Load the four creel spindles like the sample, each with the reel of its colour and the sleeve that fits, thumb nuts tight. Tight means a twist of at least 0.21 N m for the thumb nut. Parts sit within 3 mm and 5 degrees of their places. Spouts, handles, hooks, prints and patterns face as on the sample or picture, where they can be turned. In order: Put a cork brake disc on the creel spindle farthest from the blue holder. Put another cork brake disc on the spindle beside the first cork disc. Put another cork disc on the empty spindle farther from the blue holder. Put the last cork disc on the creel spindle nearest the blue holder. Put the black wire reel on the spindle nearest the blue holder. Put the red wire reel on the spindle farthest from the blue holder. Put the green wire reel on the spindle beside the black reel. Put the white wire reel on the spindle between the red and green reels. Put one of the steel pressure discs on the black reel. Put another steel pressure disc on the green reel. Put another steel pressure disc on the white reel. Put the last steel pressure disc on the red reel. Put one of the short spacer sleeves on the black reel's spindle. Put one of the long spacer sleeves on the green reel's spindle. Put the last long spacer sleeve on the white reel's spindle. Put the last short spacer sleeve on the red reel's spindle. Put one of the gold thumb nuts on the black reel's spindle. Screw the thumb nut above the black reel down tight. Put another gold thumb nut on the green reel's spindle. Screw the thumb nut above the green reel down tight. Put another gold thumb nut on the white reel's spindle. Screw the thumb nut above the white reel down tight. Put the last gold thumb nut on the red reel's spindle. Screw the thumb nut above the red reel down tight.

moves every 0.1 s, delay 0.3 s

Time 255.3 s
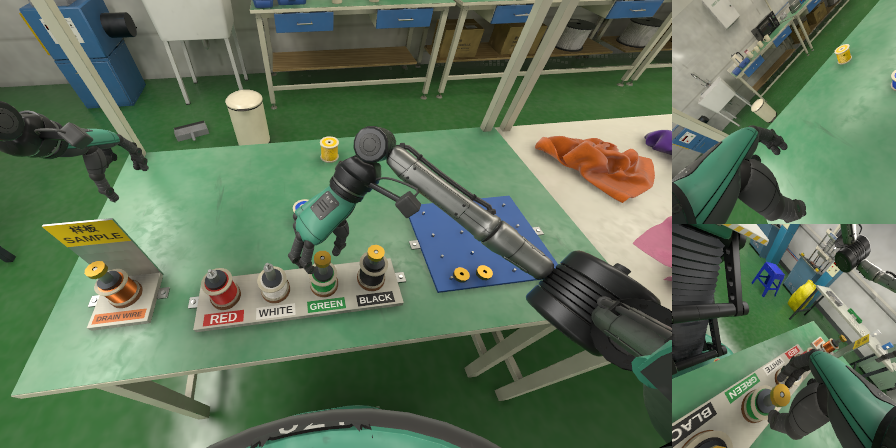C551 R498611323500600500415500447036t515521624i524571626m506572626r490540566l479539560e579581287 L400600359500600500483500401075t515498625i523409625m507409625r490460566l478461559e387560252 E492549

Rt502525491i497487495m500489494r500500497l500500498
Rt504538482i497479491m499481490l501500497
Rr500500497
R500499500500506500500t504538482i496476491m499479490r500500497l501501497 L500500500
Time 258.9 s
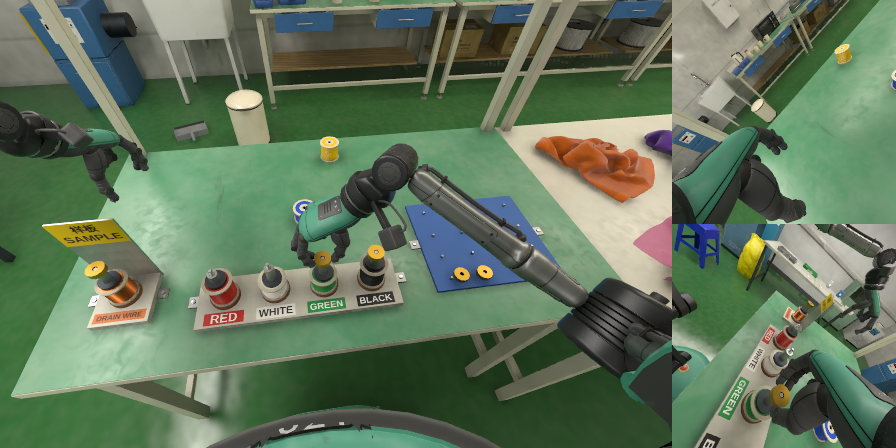C551 R498611323500600500400500495026t515526625i524566626m506566626r490541565l478539559e587584279 L400600359500600500483500401075t515498625i523409625m507409625r490460566l478461559e387560252 E492549

Rt504537483r500500497
R499498499500504500500t504537483i498479493m499482493r500500497l500500498
R499499499500513500500l501500498
R499499499500520500500r500500497l501501498
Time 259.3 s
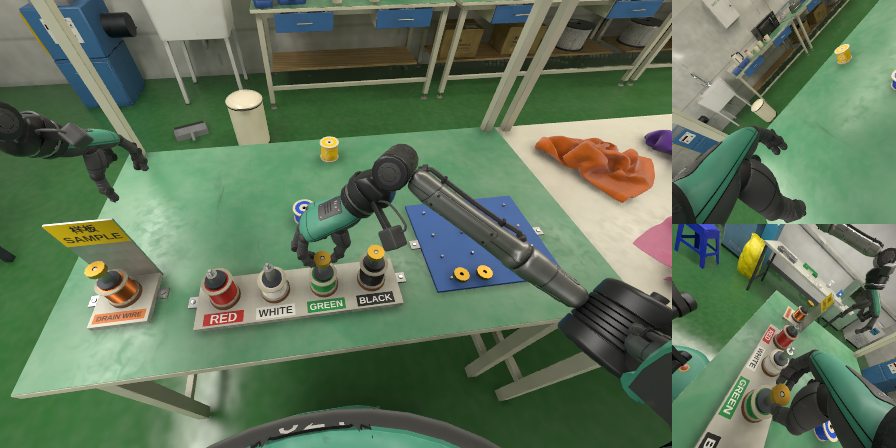C551 R498612323500600500400500495023t515529624i523567625m506566624r490541563l479539557e587584279 L400600359500600500483500401075t515498625i523409625m507409625r490460566l478461559e387560252 E492549

R499499499500523500500t506538482i496481493r500500497l500501498
R499499499500524500500
R499499499500524500500t510538482m500482492r500501497l500500498
R499499500500519500500
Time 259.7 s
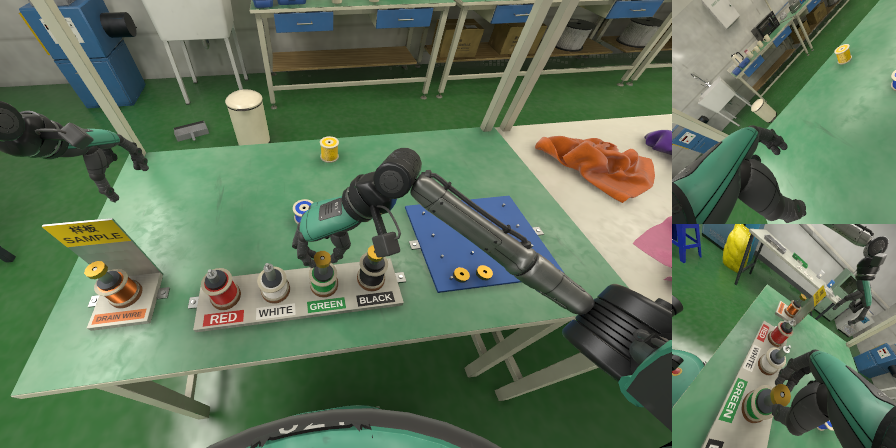C551 R498611322500600500400500509022t512529624i525565625m505566624r490540560l479540555e589585277 L400600359500600500483500401075t515498625i523409625m507409625r490460566l478461559e387560252 E492549

Rt516537483m500480491l500501498
R500499502500504500500
Rt519538482r499501499
hold
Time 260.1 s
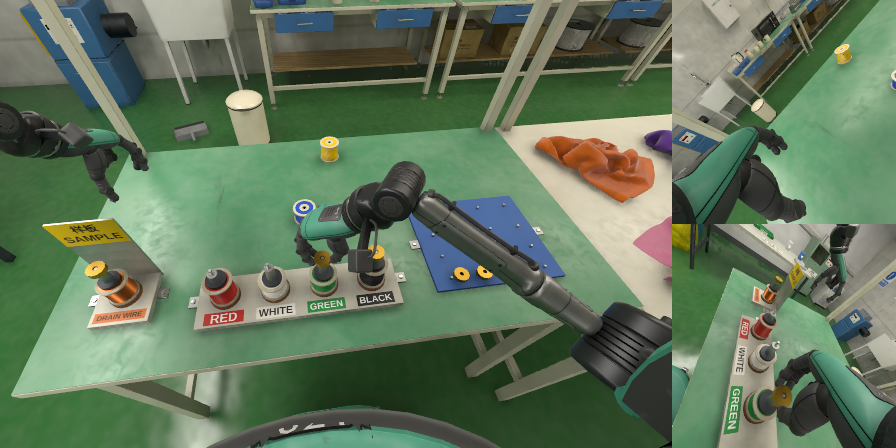C551 R498611322500600500407500538021t505529623i524563624m505567625r490541557l479540552e590587273 L400600359500600500483500401075t515498625i523409625m507409625r490460566l478461559e387560252 E492549

R500499501t516530489i497488496m499484494
Rt506511498i499496499m500494498r501500500
Rt500499500i500501500m500501500
Rt500499500i500501500
Rt501499500i500502500m500502500
Rt501499500i500502500m500502500
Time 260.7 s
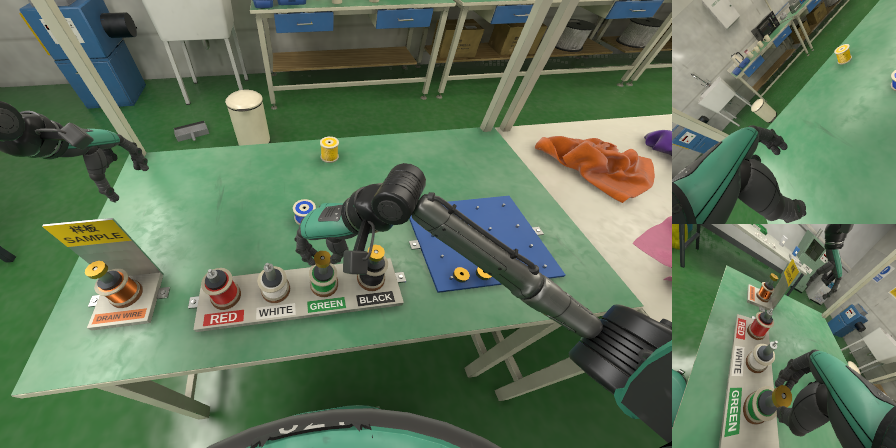C551 R498611322500600500409500540021t505529623i525563625m506567625r490542556l478541551e590588272 L400600359500600500483500401075t515498625i523409625m507409625r490460566l478461559e387560252 E492549

Rt502494500i500506500m500505500r499499502l500499501
Rt507488500i500512500m500509500
Rt508491500i499510500m500507500r499499506l500498505
Rt507495501i499505500m500503500r500499504
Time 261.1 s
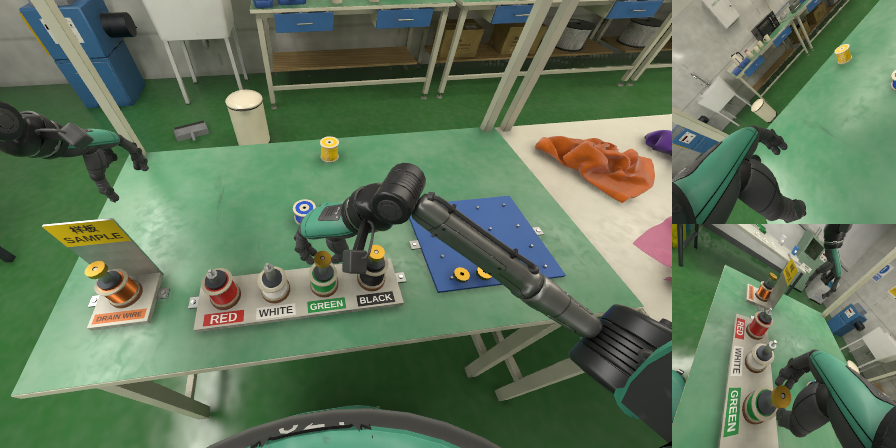C551 R498611322500600500409500541027t505526623i525566625m506570625r491542556l478541551e590588272 L400600359500600500483500401075t515498625i523409625m507409625r490460566l478461559e387560252 E492549

R501497500t504500501
R506486500500502500500r500500502l501500502
R515474501500504500500r500500502l501500502e506496501
R531474502500506500500r500500502
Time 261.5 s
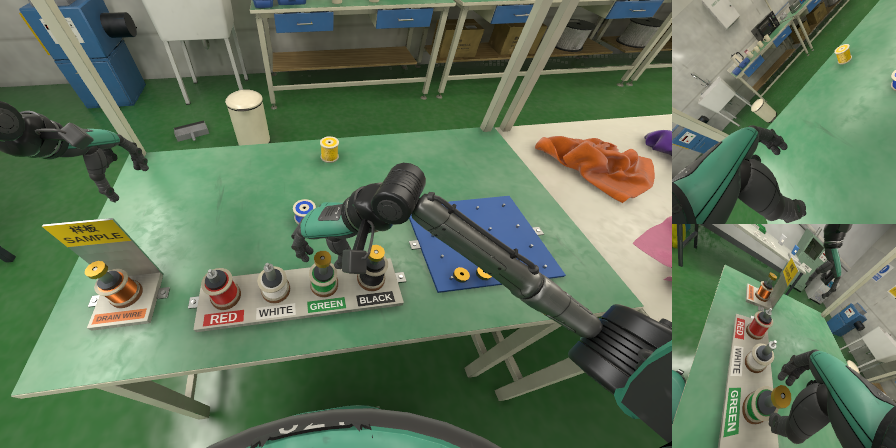C551 R498611322500600500409500541045t514516624i524576625m506577625r490540562l478539556e590587272 L400600359500600500483500401075t515498625i523409625m507409625r490460566l478461559e387560252 E492549

R546483504500508500500r500500502l500500502
R556493505500510499500r500500502l500500502
R559498505500512499500r500500502
R559502504499513500500
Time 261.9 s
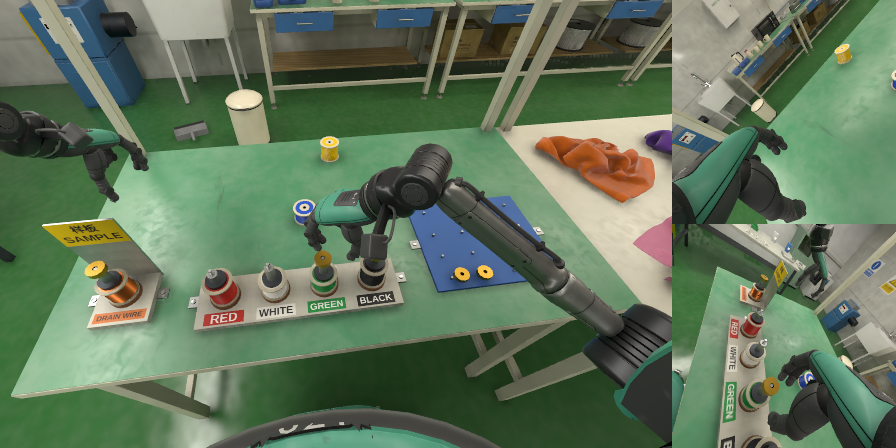C551 R507603323500600500412500547044t514517624i524576625m506577625r490540564l479539558e593586272 L400600359500600500483500401075t515498625i523409625m507409625r490460566l478461559e387560252 E492549

R559503504499513500500
R559505505500513500500e533472463
R559507505500514499500e526475462
R558510505500514499500e517482461
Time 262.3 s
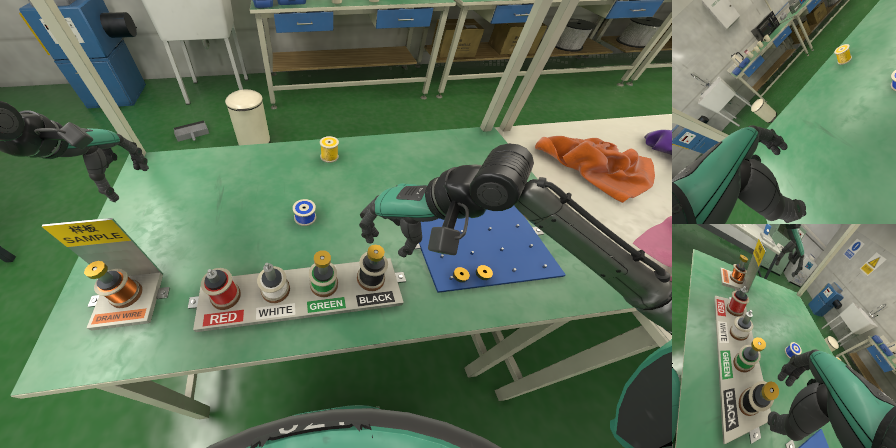C551 R530602324499600500421499561044t514517624i524576625m506577625r490540566l479539560e610577260 L400600359500600500483500401075t515498625i523409625m507409625r490460566l478461559e387560252 E492549

R558510505500514499500e509490462
R558513505500514499500e501500463
R557518505500513499500
R554524505500513500500
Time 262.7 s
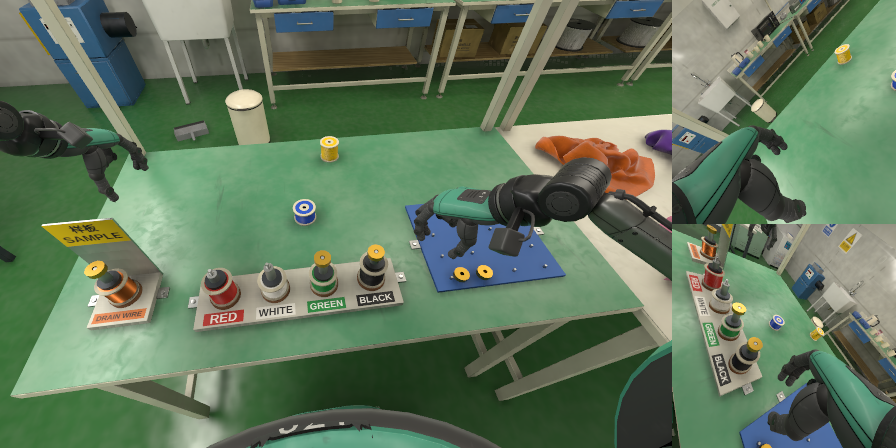C551 R556605327499600501435499576044t514517624i524576625m506577625r490540566l479539560e622567241 L400600359500600500483500401075t515498625i523409625m507409625r490460566l478461559e387560252 E492549

R549531504499512500500
R537540503499511499500
R525545502500509499500
R512542500500506499500
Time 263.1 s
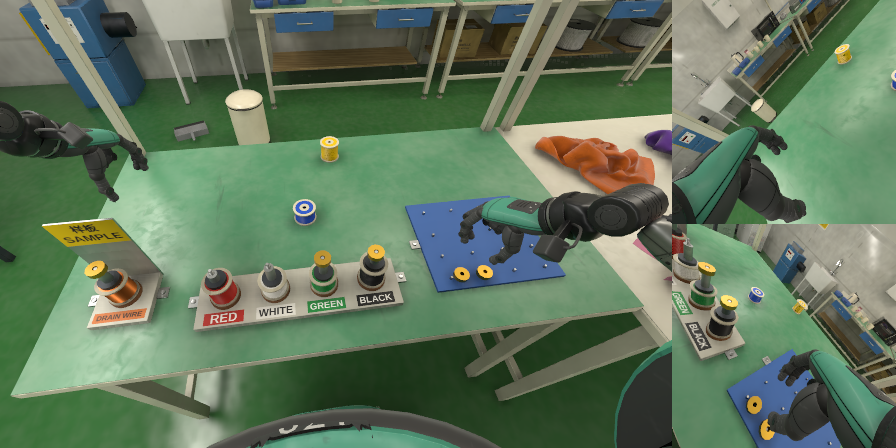C551 R575612328499600500448499585044t514517624i524576625m506577625r490540566l479539560e620568231 L400600359500600500483500401075t515498625i523409625m507409625r490460566l478461559e387560252 E492549

R505534500500504500500
R500523500
R500515500
R500507500
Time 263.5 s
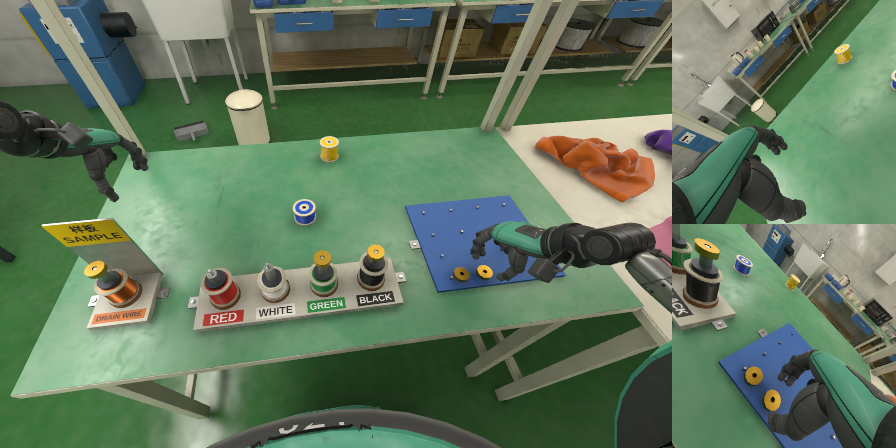C551 R584629329500600500457500590044t514517624i524576625m506577625r490540566l479539560e617573227 L400600359500600500483500401075t515498625i523409625m507409625r490460566l478461559e387560252 E492549

hold
hold
hold
Rt501505500i500496500m500495500
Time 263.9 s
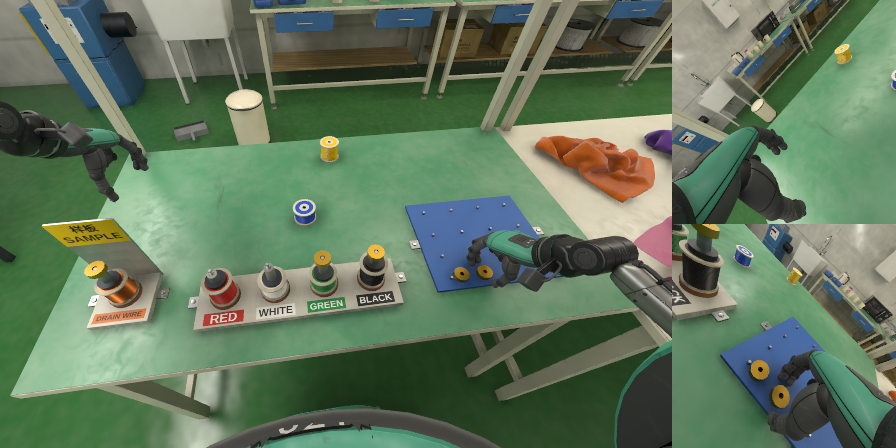C551 R584634329500600500458500591044t514517624i524576625m506577625r490540566l479539560e615575227 L400600359500600500483500401075t515498625i523409625m507409625r490460566l478461559e387560252 E492549

hold
Rt500505500i500496500
Rt500504500i500496500m500495500
Rt500504500m500495500
Rt500504500i500496500
Rt500504500i500497500m500495500
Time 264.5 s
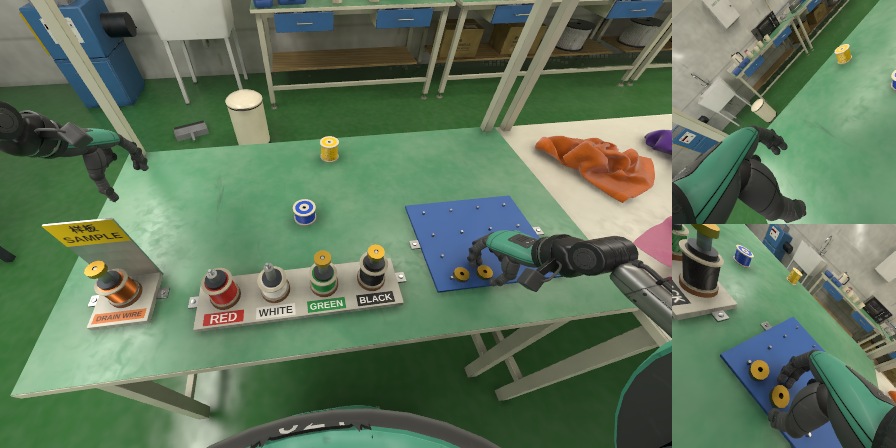C551 R584634329500600500458500591036t515521624i524572625m506572625r490540566l479539560e615575227 L400600359500600500483500401075t515498625i523409625m507409625r490460566l478461559e387560252 E492549

Rt500505500i500497501m500495500
Rt500499500i500497501m501500500
Ri500496500
Rm500501500
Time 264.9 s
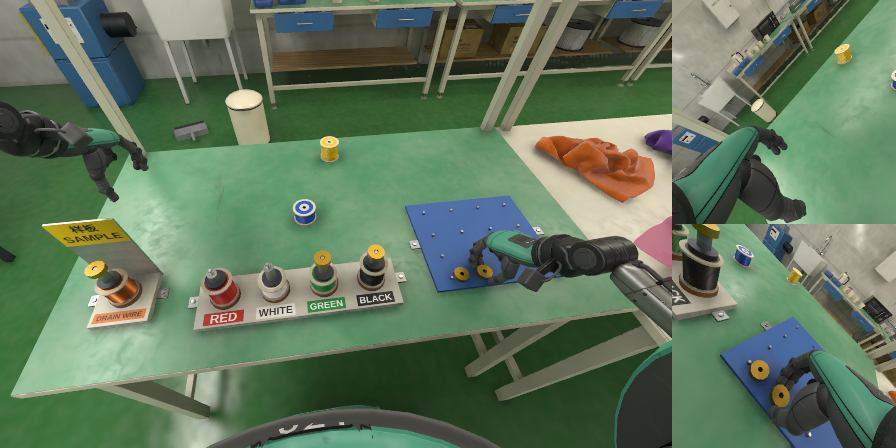C551 R584634329500600500458500591028t515525625i524568625m506567625r490540566l479539560e615575227 L400600359500600500483500401075t515498625i523409625m507409625r490460566l478461559e387560252 E492549

Rt501510498i499497499m499495499
Rt501516497i499495499m499493498r500500497l501500497
Rt501512497i499497499m500495498
R499495500t501512497i499495498m500495498r500500497
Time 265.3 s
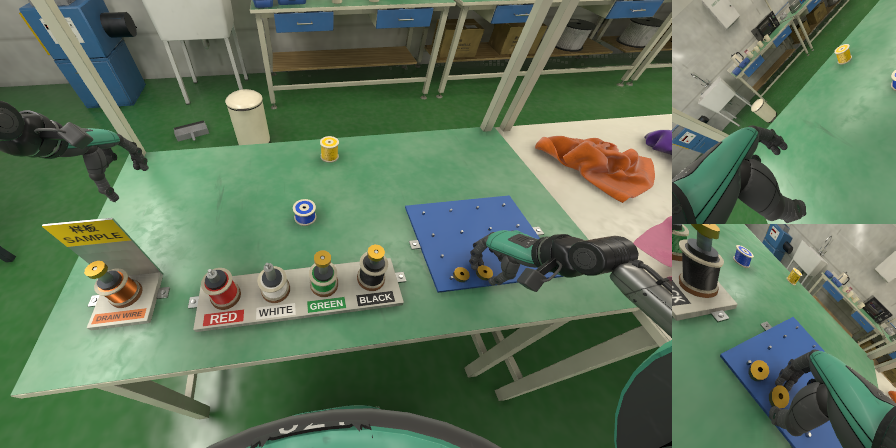C551 R584634329500600500458500591028t515523625i524565626m507567626r490540566l479539560e615575227 L400600359500600500483500401075t515498625i523409625m507409625r490460566l478461559e387560252 E492549

R499486500500499500500t501513497i499494498m500494498r500500497l501500497
R497473500500495499500i499493498m500493498r500500497
R492460499500490500500
R481456498500485500500t501515496i499493498m500492497r500500497l500500498
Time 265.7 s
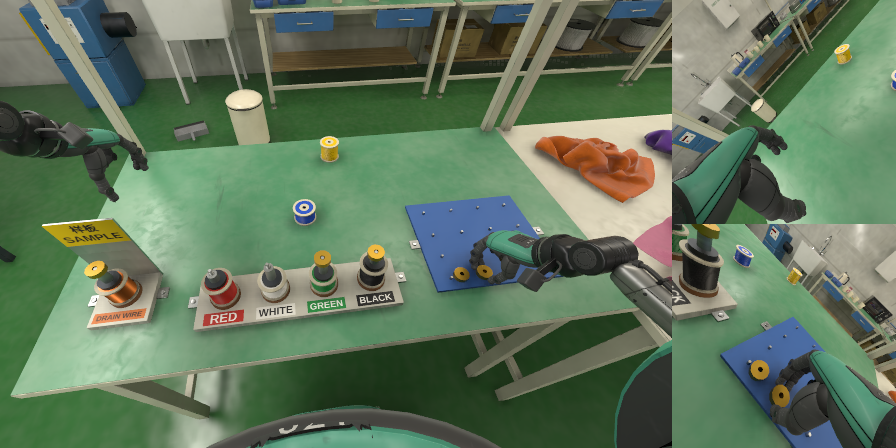C551 R584634329500600500458500591025t515526624i524566626m506566625r490540563l479539557e615575227 L400600359500600500483500401075t515498625i523409625m507409625r490460566l478461559e387560252 E492549

R469459497500482500500t501517496i499492498l500500498
R461467496500481500500t501519495i499491498m499491497r500501497
R457474496500481500500l500501498
R456481496500480501500
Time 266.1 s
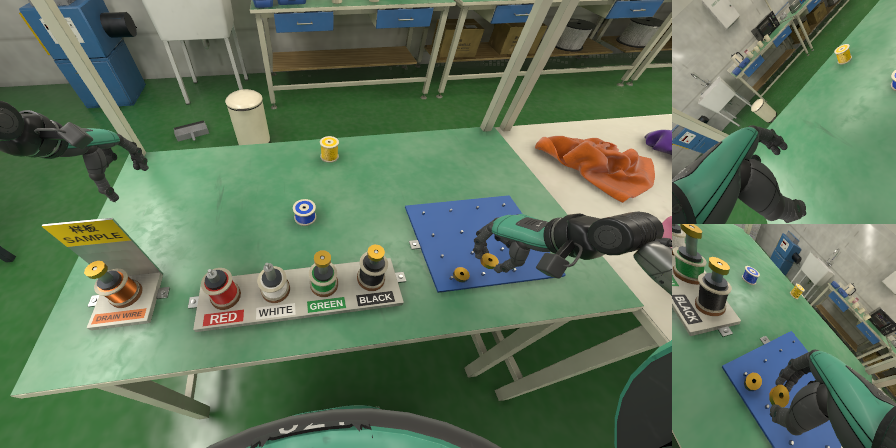C551 R579619328500600500445500583024t515526624i524566625m506566625r491540559l479539554e620568231 L400600359500600500483500401075t515498625i523409625m507409625r490460566l478461559e387560252 E492549

R456485496500480501500t502518495r499501499
R457487496500480501500
R458489496500480500500m500490496r499501499l500501499
R459491497500480501500
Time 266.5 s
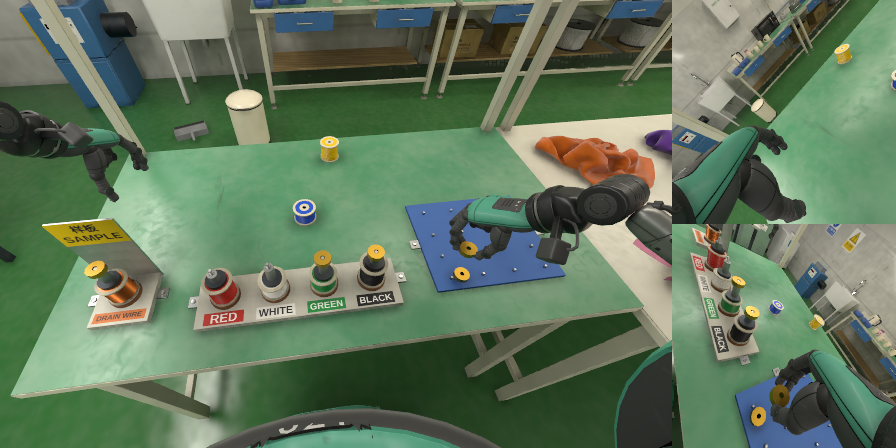C551 R564609327501600500427500568024t515527624i524566626m506566626r491541557l479540552e623565238 L400600359500600500483500401075t515498625i523409625m507409625r490460566l478461559e387560252 E492549

R458492497500480501500
R458492497500480501500m500491496r500502500l500501500
R459492496500480501500
R459493496500480501500
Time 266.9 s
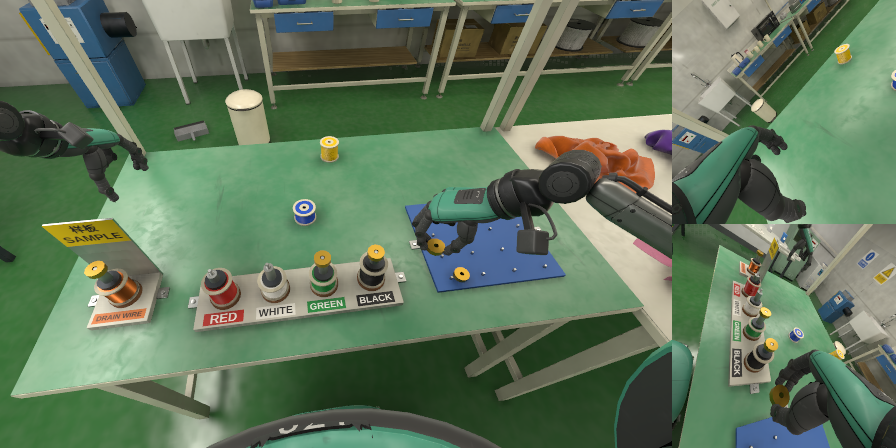C551 R548605325501600500411501545023t515527624i524565626m506566625r490542556l478541551e622563252 L400600359500600500483500401075t515498625i523409625m507409625r490460566l478461559e387560252 E492549

R459493496500481501500
R459494497500481500500
R459494497500480500500
R458495496500480500500
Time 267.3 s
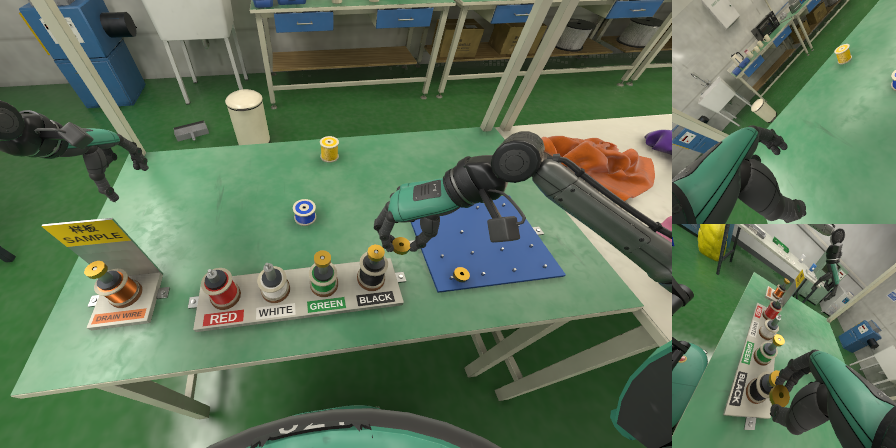C551 R529602324500600500401500516023t515527624i524565626m506565625r490543556l478542551e610574268 L400600359500600500483500401075t515498625i523409625m507409625r490460566l478461559e387560252 E492549

R457495496500480501500
R456496496500481501500
R455496496500481501500
R453497495500481500500
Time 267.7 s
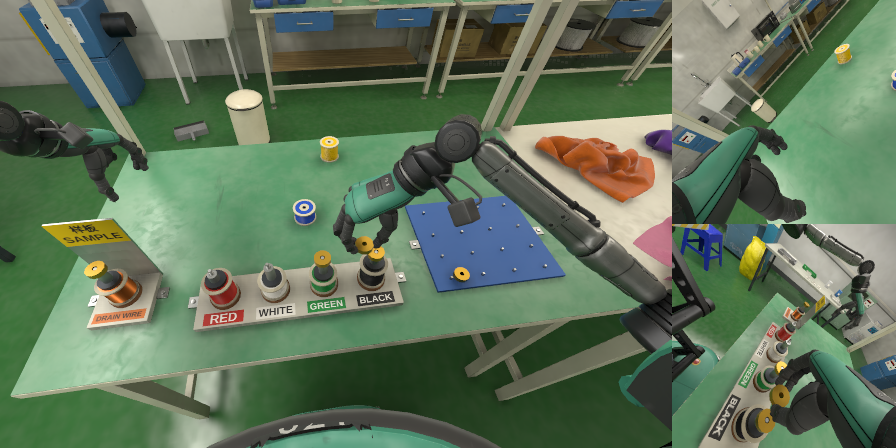C551 R514600323501600500400501492023t515527624i524565626m506565625r490543556l478542551e599577277 L400600359500600500483500401075t515498625i523409625m507409625r490460566l478461559e387560252 E492549

R450498495501480500500
R449502495501481501500
R450507495500483501500
R459513496500486500500
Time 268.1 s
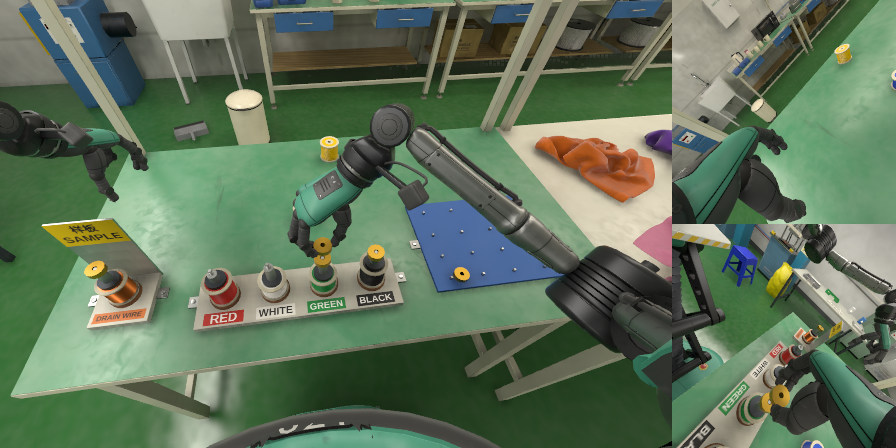C551 R494599321501600500407500462023t515527624i525565626m506565625r490543556l478542551e577578291 L400600359500600500483500401075t515498625i523409625m507409625r490460566l478461559e387560252 E492549

R473518497500489500500
R487517499501493501500
R496509500
R500502500
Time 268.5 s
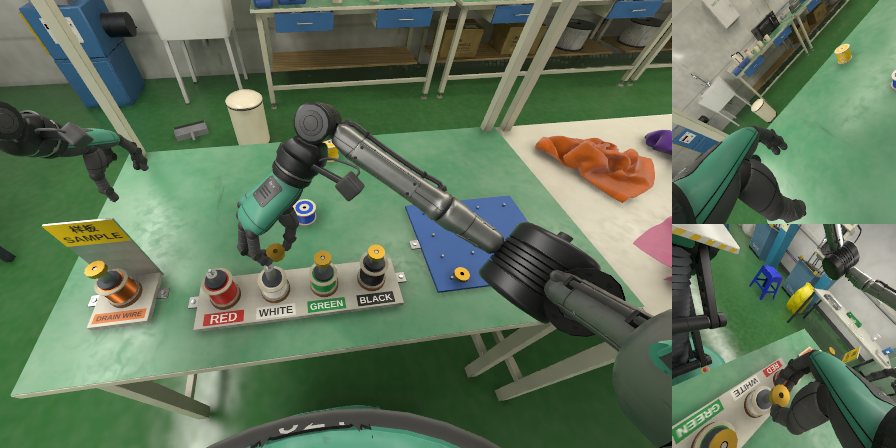C551 R476603319501600500419501442023t515527624i525565626m506565625r490543556l478542551e561577296 L400600359500600500483500401075t515498625i523409625m507409625r490460566l478461559e387560252 E492549

hold
hold
R500501500
R501503500
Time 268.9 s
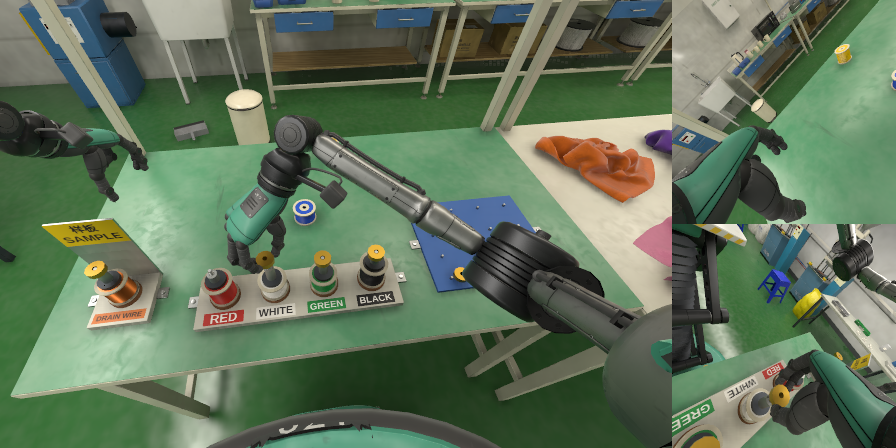C551 R473606319500600500421500438023t515527624i525565626m506565625r490543556l478542551e559577295 L400600359500600500483500401075t515498625i523409625m507409625r490460566l478461559e387560252 E492549

R501504500
R500504500
R499505499
R500506499
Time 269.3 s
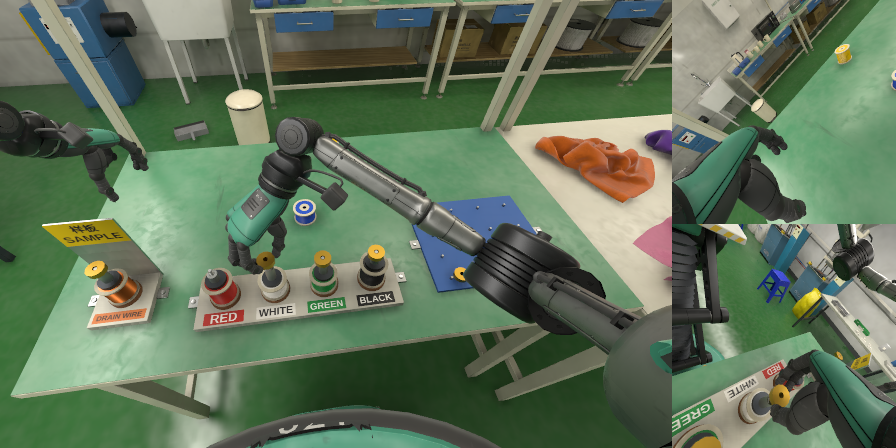C551 R473607319500600500421500439023t515527624i525565626m506565625r490543556l478542551e560577295 L400600359500600500483500401075t515498625i523409625m507409625r490460566l478461559e387560252 E492549

R500505499
hold
hold
Rt501514497i498493498m500493498
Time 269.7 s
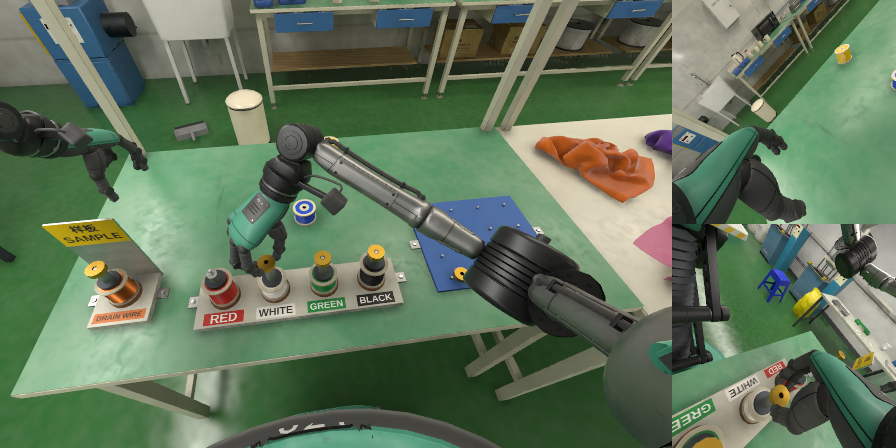C551 R473609319500600500421500439023t515527624i525565626m506565625r490543556l478542551e560578295 L400600359500600500483500401075t515498625i523409625m507409625r490460566l478461559e387560252 E492549

R500500500t500505499i499498499m500498499
Rt500499500i500501500m500501500
Rt500499500i501502500
Rt500498500i500502500m500502500
Rt500498500i500502500m500502500
Rt500495500i500506500m500506500r500499501l500499501
Rt500495500i500507500m500507500r500500503l500500503
Rm500505500r500499504l500499504
Ri499502500r500497505l501497504
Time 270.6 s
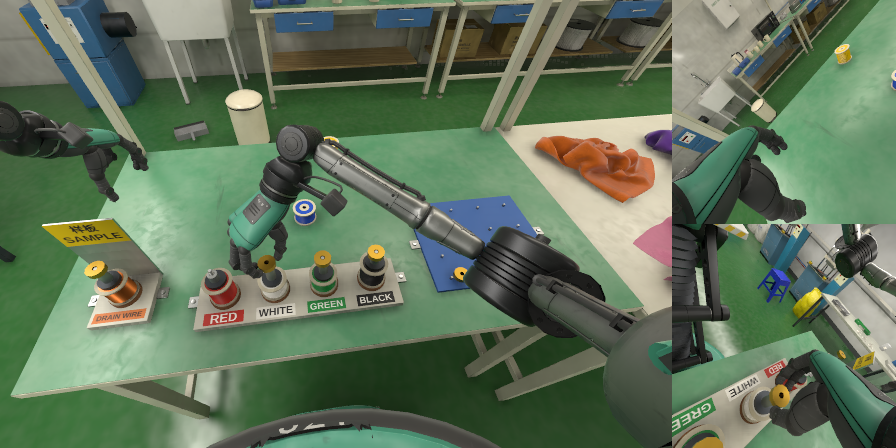C551 R473610319500600500421500439029t515524625i524568625m506568625r490543556l478542551e560578295 L400600359500600500483500401075t515498625i523409625m507409625r490460566l478461559e387560252 E492549

Rr500498506l501498505
Rl500500503
R500500499l500500503
R497501497r500500502
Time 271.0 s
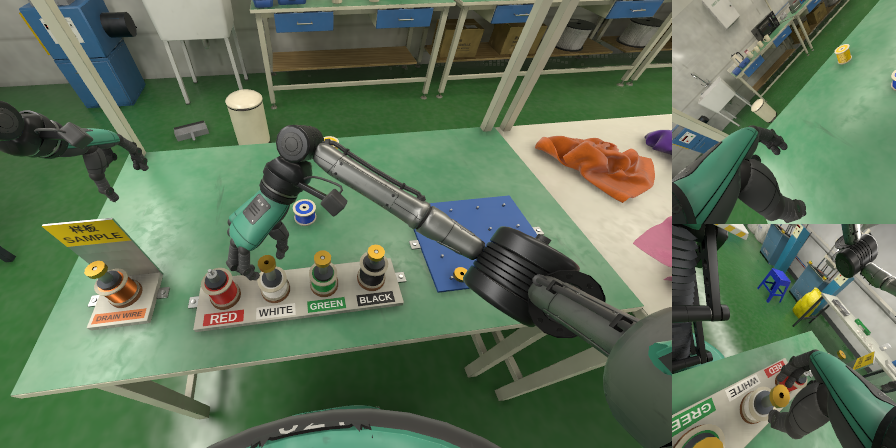C551 R473610319500600500421500439040t515519625i524575625m506574625r490542560l478540555e560578295 L400600359500600500483500401075t515498625i523409625m507409625r490460566l478461559e387560252 E492549

R494502494
R494501490l501500501
R497500486
R494500483t501504499
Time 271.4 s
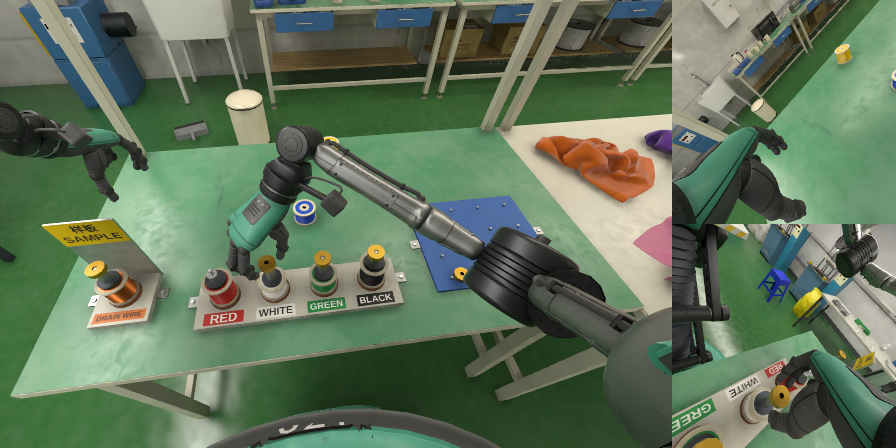C551 R473610319500600500421500439040t515519625i524574625m506574625r490541565l478539559e559578294 L400600359500600500483500401075t515498625i523409625m507409625r490460566l478461559e387560252 E492549

R489500482
R483500485499500500500t502511499
R480500491t500516499
R480500500t496519499
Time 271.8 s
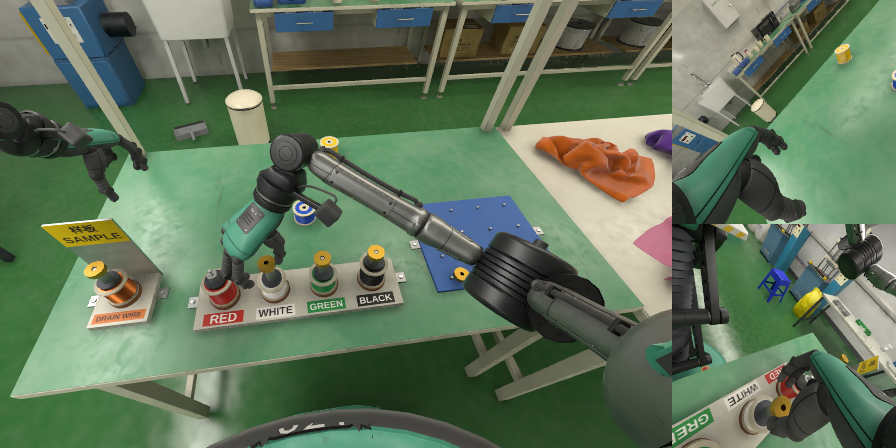C551 R471610314500600501421501439050t515509625i524574625m506574625r490541566l479539560e559580293 L399600359500600500483500401075t515498625i523409625m507409625r490460566l478461559e387560252 E492549

R485500509t492515498
R494500516t490509499
R504500518t493502499
R513500516t497495501
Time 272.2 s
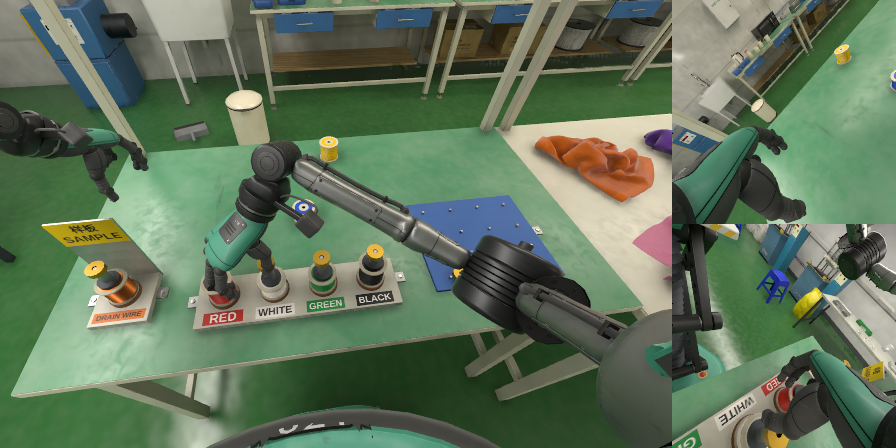C551 R465610311500600500421500439039t523520624i524574625m506574625r490541566l479539560e554580293 L399599359500600500483500401075t515498625i523409625m507409625r490460566l478461559e387560253 E492549

R518501512t499491501
R519501506t502486503
R519501499t506484503
R514501490t510487503
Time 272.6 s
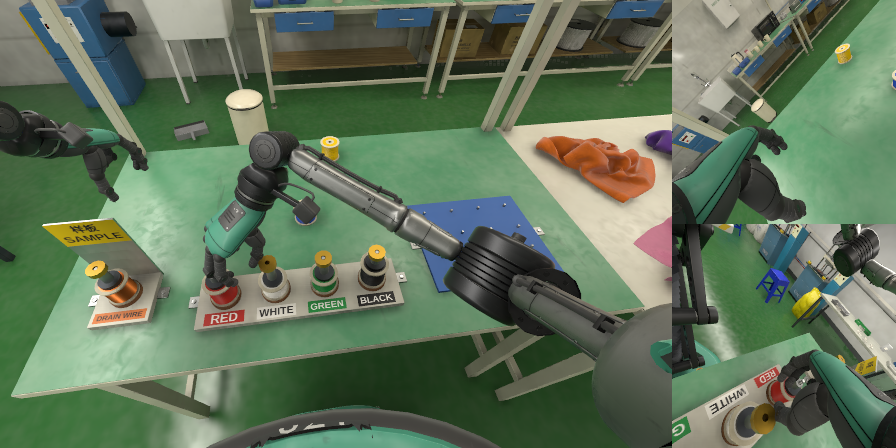C551 R465610317500600500421500439026t511533622i524574625m506574625r490541566l479539560e553578295 L400600359500600500483500401075t515498625i523409625m507409625r490460566l478461559e387560252 E492549

R506500483t511493501
R496499481t508498500
R489500483t505501500
R483500488t502504500
